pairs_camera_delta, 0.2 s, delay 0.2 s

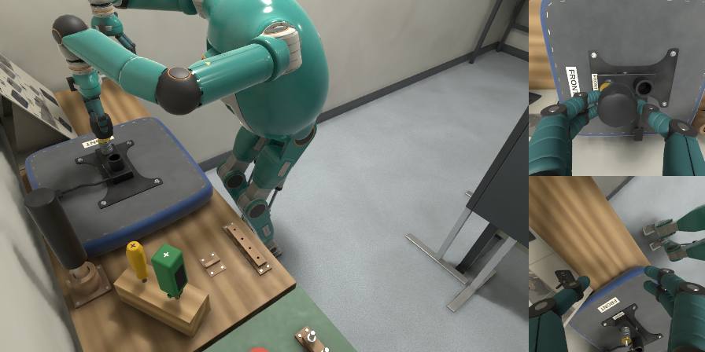R -475 -367 1151, -4 73 69, 100 1 5, 75, tips 0 -47 145, 12 46 147, -12 46 146. L -434 -146 951, -4 73 68, 53 59 -60, 44, tips 0 32 146, 12 -28 147, -12 -28 147. Base. Camera 1523, 4 -73 -68

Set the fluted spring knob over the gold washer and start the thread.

R: position x=+0 y=+0 z=+0 grip=+1 thumb thumb_x=+0 thumb_y=-1 thumb_z=+0 index index_x=+0 index_y=+0 index_z=+0 middle middle_x=+0 middle_y=+1 middle_z=+0 | L: position x=-14 y=-10 z=+9 rotation rx=+0.1 ry=-0.6 rz=+0.1 grip=-15 thumb thumb_x=+0 thumb_y=-15 thumb_z=-4 index index_x=+0 index_y=+13 index_z=-3 middle middle_x=+0 middle_y=+13 middle_z=-3
